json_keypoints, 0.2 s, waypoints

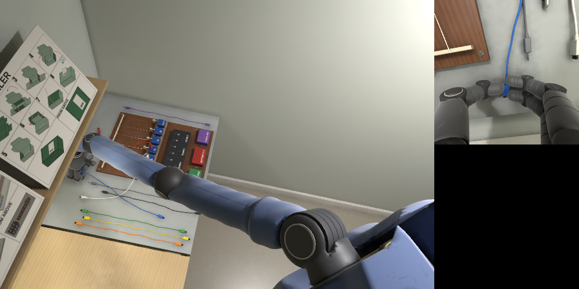R 584 -1065 9, 3 -3 -100, 74 67 1, 4, tips 0 -16 158, 15 8 161, -15 13 160. Base. Camera 505 -137 1557, -32 -45 -83, -90 42 12
{"arm": {"points": [580.2, -1062.0, 129.3, 575.3, -1073.2, 9.3, 593.0, -1057.2, 9.5], "thumb": [0.0, -16.0, 158.3], "index": [15.2, 8.0, 160.6], "middle": [-15.2, 12.7, 160.0]}, "base": [0.0, 0.0, 0.000]}

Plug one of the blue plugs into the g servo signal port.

{"arm": {"points": [579.7, -1062.2, 125.2, 576.3, -1072.3, 5.3, 591.1, -1058.8, 5.4], "thumb": [0.0, -11.4, 155.9], "index": [15.2, 3.8, 158.1], "middle": [-15.2, 9.7, 158.3]}}
